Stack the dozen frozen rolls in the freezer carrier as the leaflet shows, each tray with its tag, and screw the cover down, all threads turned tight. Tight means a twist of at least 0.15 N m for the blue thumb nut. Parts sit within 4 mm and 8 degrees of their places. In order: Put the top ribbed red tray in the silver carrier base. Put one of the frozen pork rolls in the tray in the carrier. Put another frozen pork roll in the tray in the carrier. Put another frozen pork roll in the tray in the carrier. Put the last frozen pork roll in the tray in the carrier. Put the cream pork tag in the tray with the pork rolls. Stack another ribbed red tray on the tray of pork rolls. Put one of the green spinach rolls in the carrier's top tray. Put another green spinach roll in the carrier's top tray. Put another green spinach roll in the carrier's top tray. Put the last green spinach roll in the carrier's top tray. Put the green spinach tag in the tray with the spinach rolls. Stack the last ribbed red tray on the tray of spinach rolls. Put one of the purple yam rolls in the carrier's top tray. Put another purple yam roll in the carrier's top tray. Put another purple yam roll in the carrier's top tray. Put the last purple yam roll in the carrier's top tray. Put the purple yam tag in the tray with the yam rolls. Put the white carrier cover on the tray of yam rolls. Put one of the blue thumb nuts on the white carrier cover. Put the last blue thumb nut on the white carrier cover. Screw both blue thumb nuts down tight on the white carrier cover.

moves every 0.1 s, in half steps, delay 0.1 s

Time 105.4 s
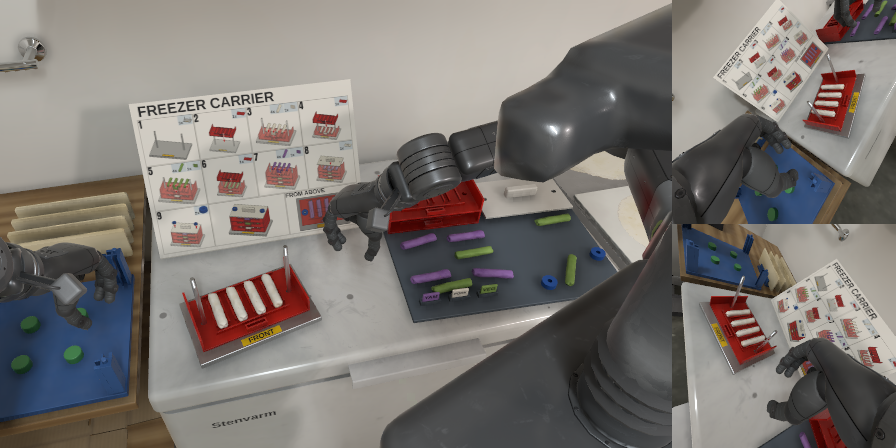C544 R509657402500600500417500555037t515516625i524566626m506569625r490540566l478539559e606599409 L418648364500600500476501403031t515476624i523430625m506430625r490460566l479461560e417594264

R565518504500530500500t500511500i500498500m500496500
R564518503499530498500t500501500i500498500
R564520503500530500500t501504499i500497499m500495499r500500499l500500499
R564520503500532500500t500504500i500500499m500499500r500500501l501500500
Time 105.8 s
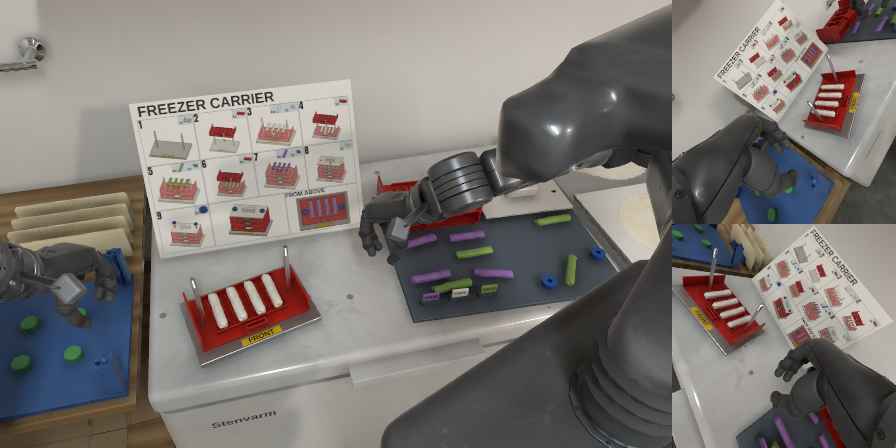C544 R522661403500600500430500572019t515527625i524561626m506562625r490540566l478539559e616602406 L418648364500600501476501403031t515476624i523430625m506430625r490460566l479461560e417594264

R566518502502532499500t500504499i500499499m500499499r500500499
R566518502501532497500t500507499i499498500m500498499r500500498l501500499
R567518503499530498500t500502500i500501501m500501500r500501500l500500501e541502482
R565520504500530500500t500503500i500501500m500499500r500500501l500501500e540504481
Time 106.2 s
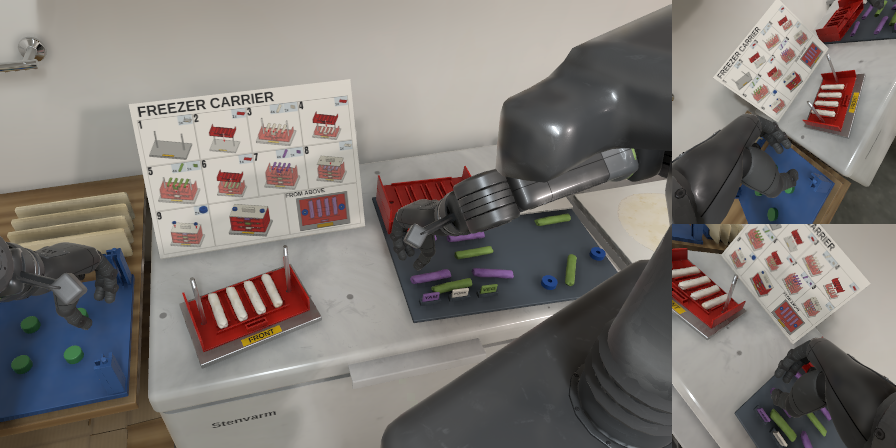C544 R534665404500600500447500585014t515531624i524560625m506560624r490540565l479539559e624605403 L418648364500600500476501403031t515476624i523430625m506430625r490460566l479461560e417594264

R564520503500530500500t500499501i501502500m500502501l500500501e540504481
R566524502500532500500i500501500e539510479
R563526501500530500500e534506479
R559532502500528500500e528506481
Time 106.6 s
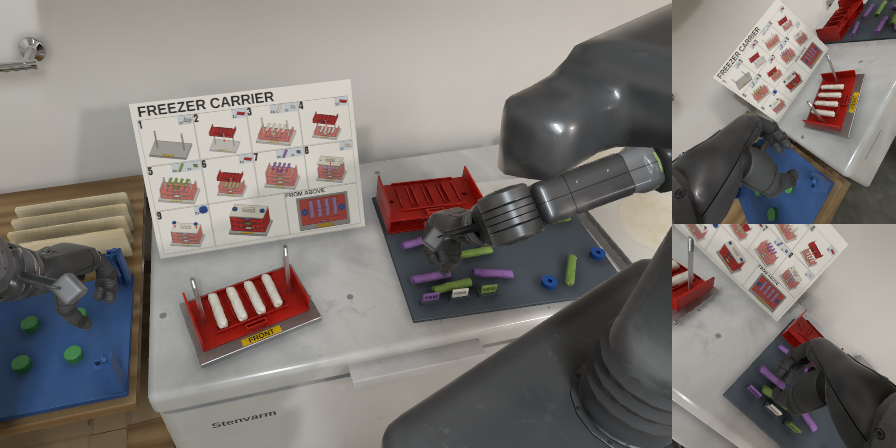C544 R547670404500600500467500594013t515532624i524561625m506560625r490540566l479539559e632606399 L418648364500600500476500403031t515476624i523430625m506430625r490460566l479461560e417594264

R549536501499524498500e523514484
R533542502499514498500e511516491
R517544501502508499500
R506530501
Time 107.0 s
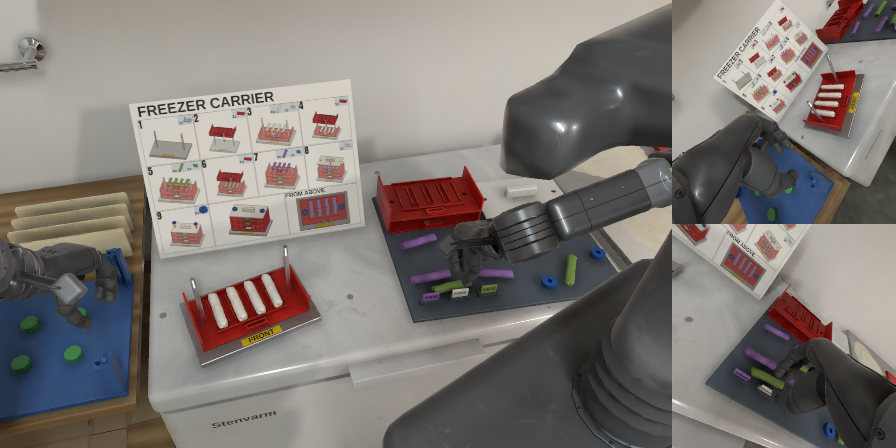C544 R557677405500600499482501598014t515532625i523561625m506561625r490540566l479539559e637608396 L418648364500600500476501403031t515476624i523430625m506430625r490460566l479461560e417594264

hold
hold
R501498497
hold
hold
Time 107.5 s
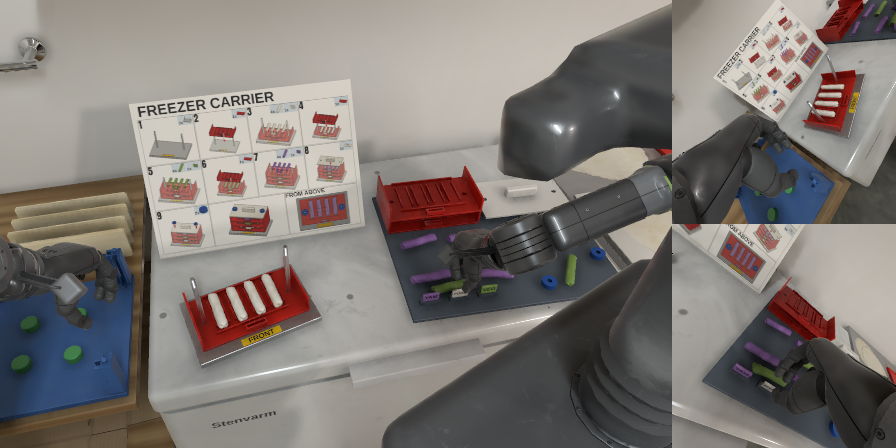C544 R558681405500600500483500599014t515532625i523561625m506561625r490540566l479539559e636610396 L418648364500600500476501403031t515476624i523430625m506430625r490460566l479461560e417594264

hold
R497500499
hold
hold
hold
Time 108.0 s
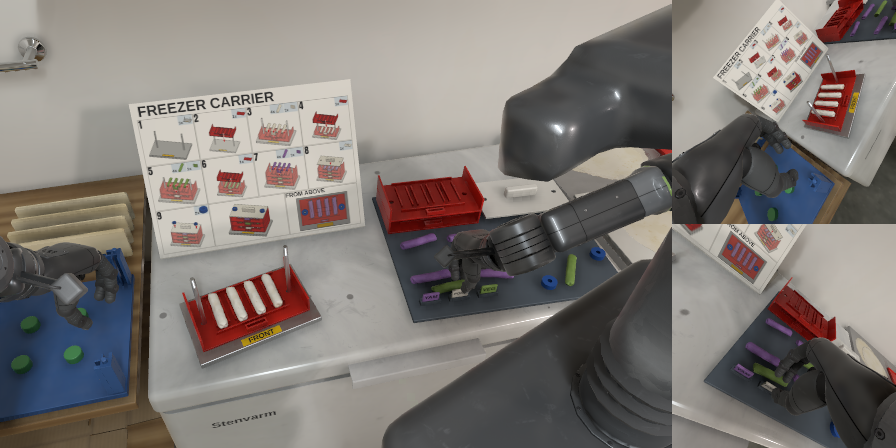C544 R557681405500600500483500599014t515532625i523561625m506561625r490540566l479539559e636610396 L418648364500600500476500403031t515476624i523430625m506430625r490460566l479461560e417594264

R502510499
R502524499
R502530499
R500526500
R500516500
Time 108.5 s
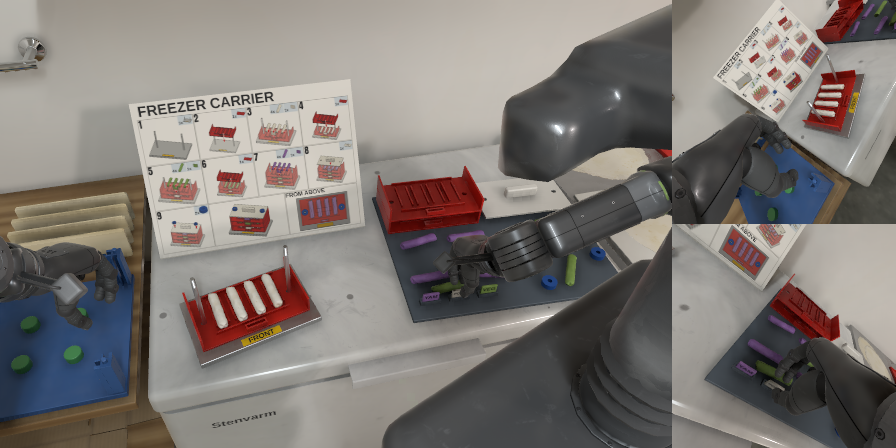C544 R557685405500600500483500599014t515532625i523561625m506561625r490540566l479539559e635612396 L418648364500600500476500403031t515476624i523430625m506430625r490460566l479461560e417594264

hold
hold
Rt500504500i500498500m500497500
Rt500506500i500496500m500495500
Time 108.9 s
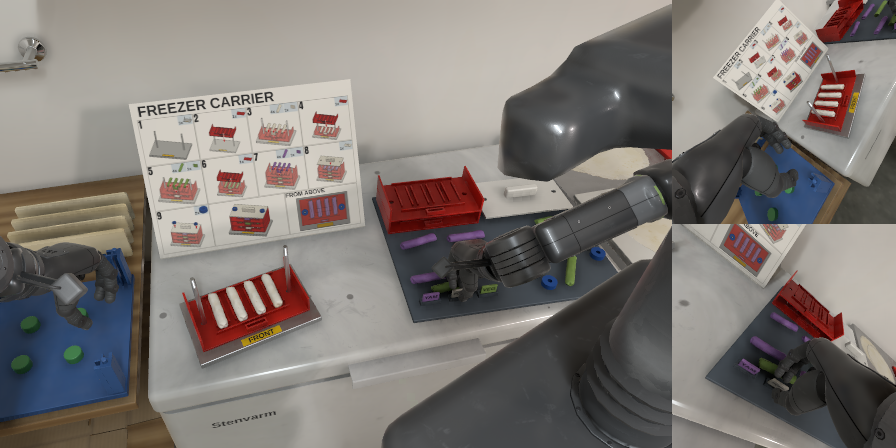C544 R557687405500600500483500599014t515532625i523561625m506561625r490540566l479539559e634613397 L418648364500600500476500403031t515476624i523430625m506430625r490460566l479461560e417594264

Ri500496500m500495500
Rt500505500i500495500m500495500
Rt500505500i500495500m500495500
Rt500505500i500495500m500495500
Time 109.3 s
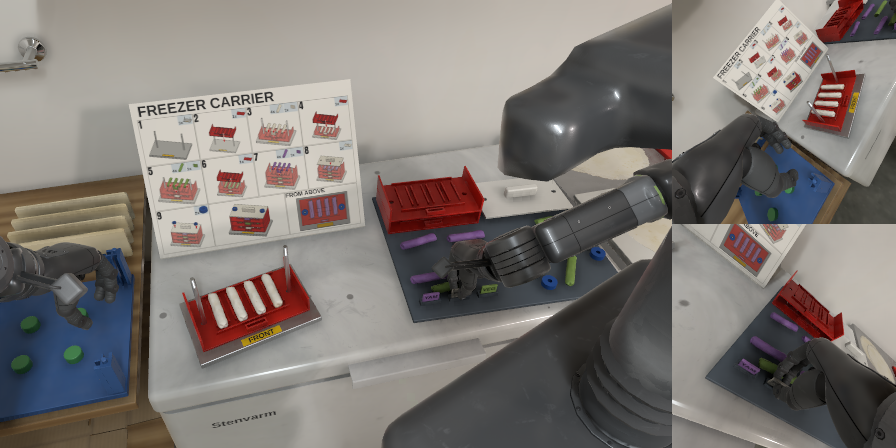C544 R557687405500600500483500599003t515538625i524556625m506555626r490540566l479539559e634613397 L418648364500600500476500403031t515476624i523430625m506430625r490460566l479461560e417594264

Rt500500499i500495500m500500499
Rt500508497i499498499m500497498r500500499
Rt501514495i499497498m500495497r500500497l500500498
Rt502518494i498496497m499493497l501500497
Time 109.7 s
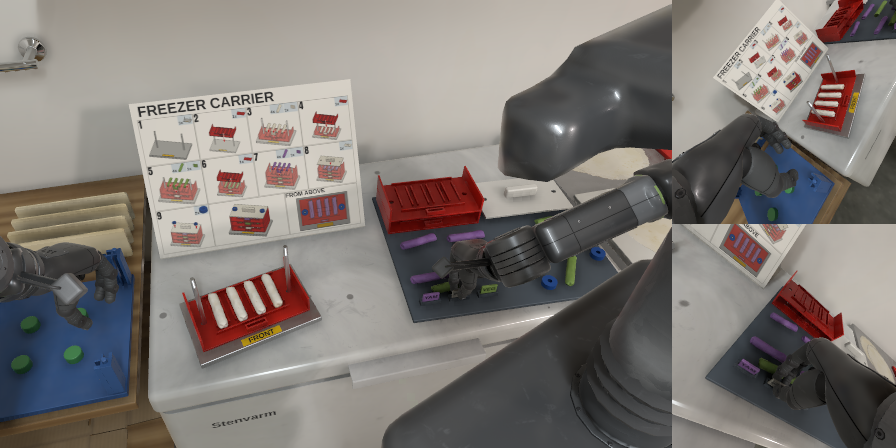C544 R557687405500600500483500599001t515538625i524553626m506554625r490540566l479539559e635613397 L418648364500600500476500403031t515476624i523430625m506430625r490460566l479461560e417594264

Ri499494497r500500497
Rt501515495m499492496r500500497l501501497
Rr500500497
Rr500500497l500500498
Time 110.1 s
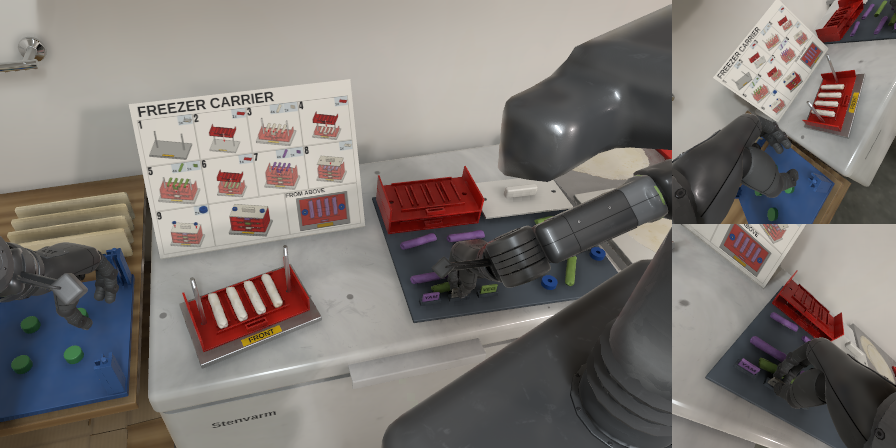C544 R557687405500600500483500599000t515540624i524554625m506554626r490540562l479540556e635613397 L418648364500600500476500403031t515476624i523430625m506430625r490460566l479461560e417594264

Rr500500497l500500498
hold
R502488499r500501497l500501498
R502472499
R486454497497498499500
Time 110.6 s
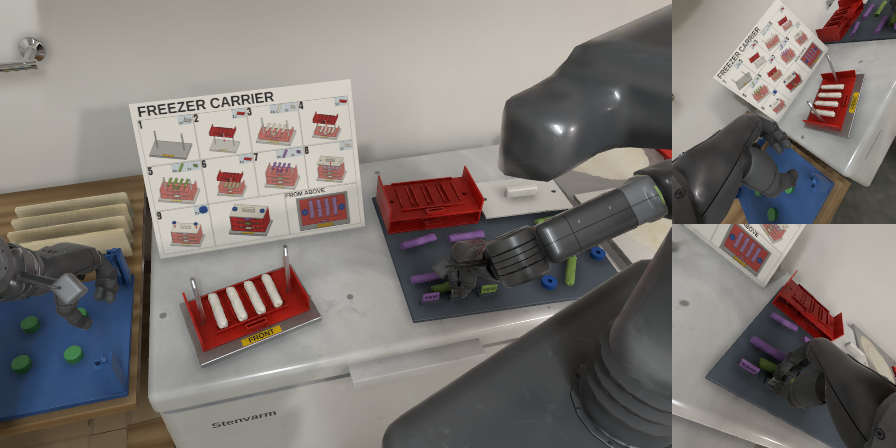C544 R557687405500600500483500599000t515540625i524554625m506554626r490540559l479540553e635612397 L418648364500600500476500403031t515476624i523430625m506430625r490460566l479461560e417594264

R458444492493496497500i498493497r499501499l500501499
R427444488492492496500e428482541
R406454486491490494500
R393462485490488492500t502514494r500501499l500501499
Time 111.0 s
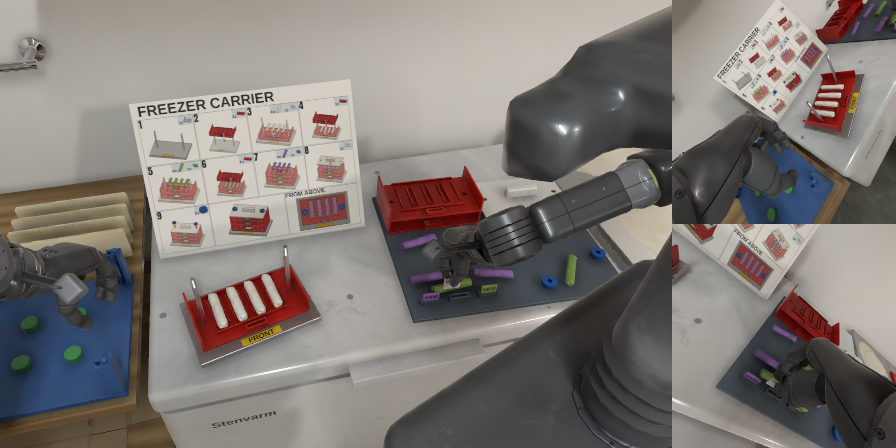C544 R550677404501600497481503598000t515540625i524555625m506554625r490541557l478541552e629610400 L418647364500600500476500403031t515476624i523430625m506430625r490460566l479461560e417594264

R390470482488488493500
R388470481488488493500
R391472481490490492500e382486521
R391470481490488492500
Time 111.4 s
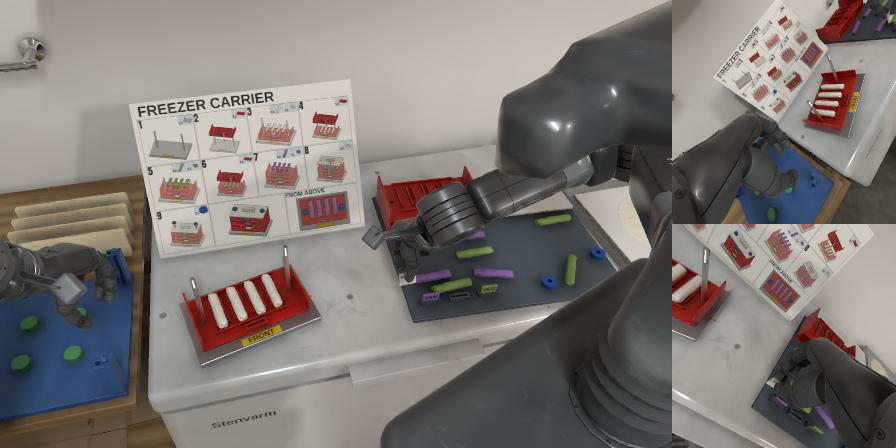C544 R529671400507599490473512596000t515540624i524554625m506554625r490542556l478542551e606609408 L417648364500600500476500403031t515476624i523430625m506430625r490460566l479461560e417594264

R392472483490488492500
R391470481490488492500
R391472481490490492500
R390472482491490494500
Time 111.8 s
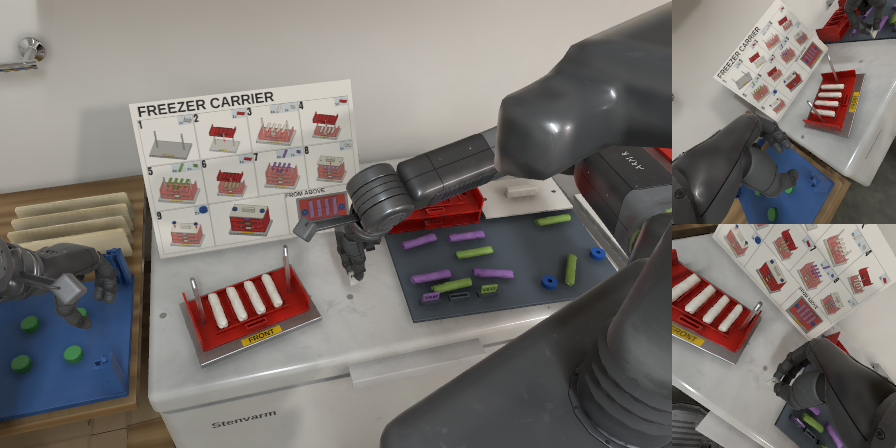C544 R507665397514598484467520592000t515540624i524554625m506554625r490542556l478542551e583606409 L417648364500600500476500403031t515476624i523430625m506430625r490460566l479461560e417594264

R391474484491490494500e392484471
R391476481491488494500e388482462
R391482481492488491500
R397502482493490493500
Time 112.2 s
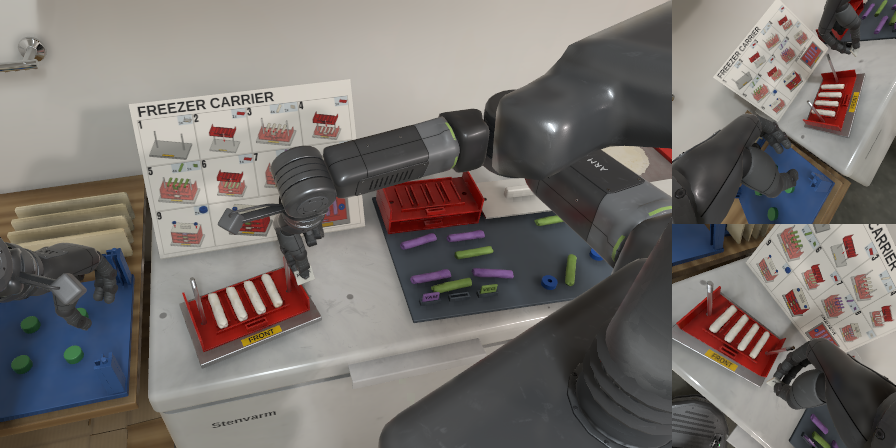C544 R485660393521595478462529588000t515540624i524554625m506554625r490542556l478542551e561603404 L417648364500600500476500403031t515476624i523430625m506430625r490460566l479461560e417594264

R406532486493492493500
R435564488495494496500
R469588494
R496590501
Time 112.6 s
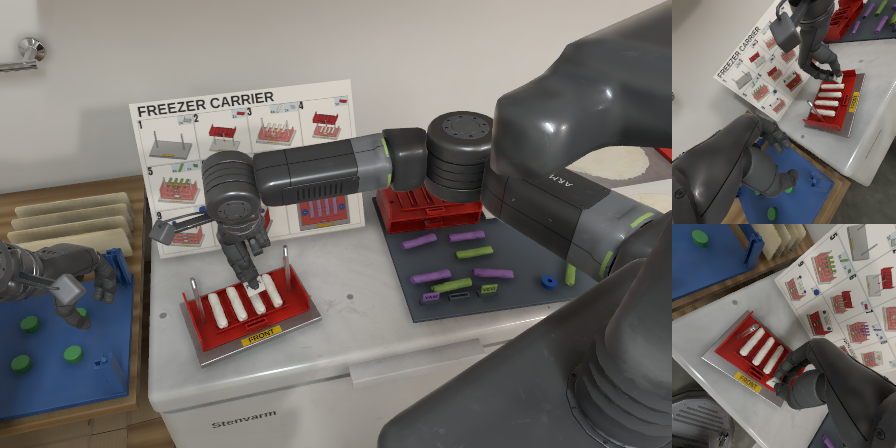C544 R466665390528592475458536584000t515540624i524554625m506554625r490542556l478542551e542606392 L417648364500600500476501403031t515476624i523430625m506430625r490460566l479461560e417594264

R506576501e496536491
R506546501501500502500
hold
hold
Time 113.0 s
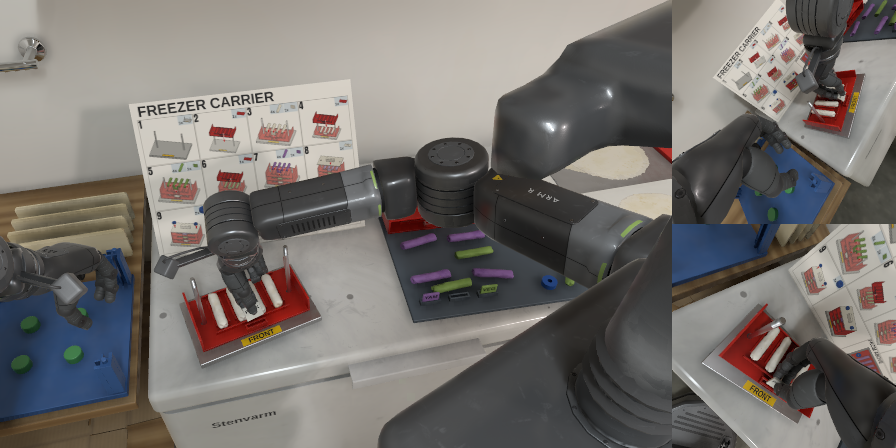C544 R465680389528592475458536583000t515540624i524554625m506554625r490542556l478542551e540614390 L418648364500600500476500403031t515476624i523430625m506430625r490460566l479461560e417594264

R502498499
hold
hold
R506500501501500502500
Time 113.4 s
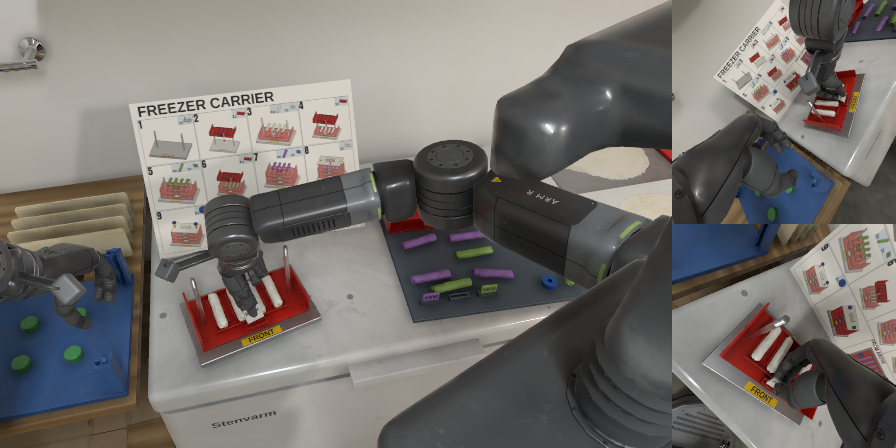C544 R465681389528593475458535583000t515540624i524554625m506554625r490542556l478542551e540614390 L417648364500600501476501403031t515476624i523430625m506430625r490460566l479461560e417594264

R507504500e506514501
R507506500501502502500e503522498
R504506499e502520496
R503504501e499510496
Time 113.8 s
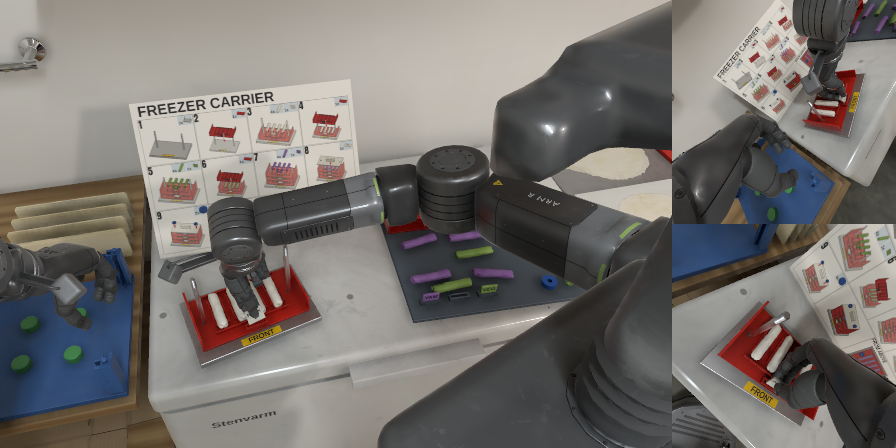C544 R465682390527593475458535584000t515540624i524554625m506554625r490542556l478542551e542616390 L417648364500600500476501403031t515476624i523430625m506430625r490460566l479461560e417594264

hold
R502500499
R500500500
R499500498504500502500
